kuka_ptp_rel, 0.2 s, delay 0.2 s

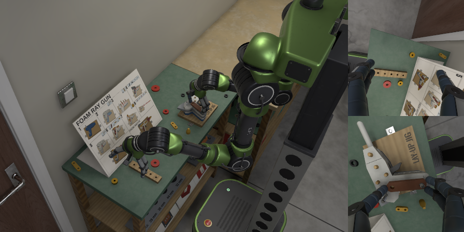R joints -37 -8 118 -32 -86 -135, 401 -60 85, -2 -6 -100, -97 25 0, 77, tips 0 -47 145, 12 49 147, -12 46 147. L joints 42 -7 130 24 -73 150, 422 460 178, 23 11 -97, 96 16 25, 126, tips 0 74 146, 12 -73 146, -12 -73 146. Torso joints 708. Base. Camera -116 1025 1281, 35 -59 -73, -84 -54 3

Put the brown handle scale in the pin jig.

R: PTP_REL {A1 0.53, A2 -0.44, A3 0.22, A4 0.72, A5 0.91, A6 0.17}
R: GRIP(62.3)
L: PTP_REL {A1 -0.02, A2 0.05, A3 -0.07, A4 -0.02, A5 0.01, A6 0.01}
L: GRIP(125.8)
